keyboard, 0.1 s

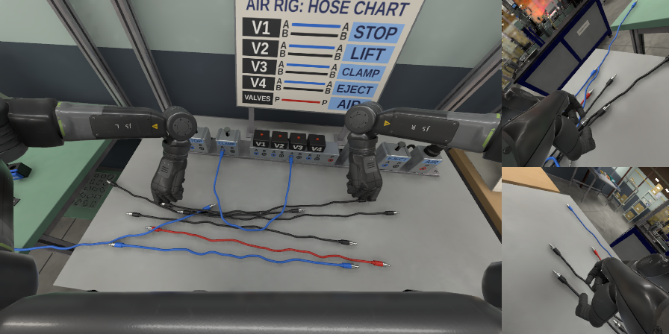R 311 503 272, -2 100 3, 26 3 -97, 9, tips 18 30 107, 18 64 108, 7 43 74, -10 40 66, -21 39 59. L -226 504 262, 1 100 2, 43 -3 90, 10, tips 17 -29 107, 18 -65 108, 6 -43 74, -10 -40 66, -21 -39 59. Base. Head 0 54. Camera 1427, 0 82 58, 100 0 0

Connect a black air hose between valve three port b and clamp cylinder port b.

R> d9 f1 s3 e3 L> a5 f2 s5 q3
